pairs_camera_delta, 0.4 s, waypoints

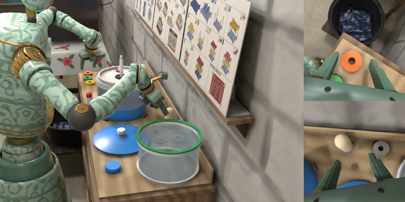R 36 32 1587, 43 63 64, 54 39 -75, 59. L -359 -195 2191, -24 66 71, 84 -22 49, 64. Base. Camera 848, 2 -90 -44

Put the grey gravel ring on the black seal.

R: position x=+54 y=+98 z=-11 rotation rx=+0.0 ry=+23.1 rz=+8.9 | L: position x=+0 y=+0 z=+0 | base forward=+0 left=+0 turn_left=+0.0
